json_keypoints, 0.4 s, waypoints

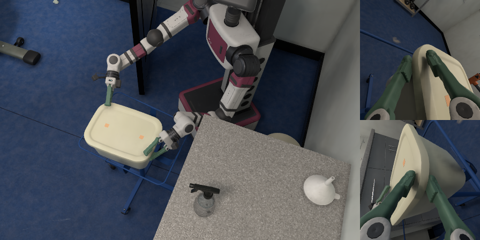R 683 26 699, 47 80 -36, -12 -35 -93, 18. L 601 348 699, 93 20 -29, 35 -36 87, 24. Camera 793 973 2144, -23 -44 -87, -91 41 4
{"right": {"points": [626.2, -70.9, 742.9, 684.9, 32.3, 717.1, 680.5, 18.8, 681.4]}, "left": {"points": [489.3, 324.0, 734.7, 609.0, 340.5, 718.4, 593.7, 356.1, 680.4]}}

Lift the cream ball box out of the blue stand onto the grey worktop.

{"right": {"points": [625.0, -69.7, 769.8, 683.0, 30.2, 735.7, 680.8, 23.0, 716.7]}, "left": {"points": [487.8, 323.7, 761.0, 603.5, 344.3, 734.8, 596.6, 351.4, 717.5]}}
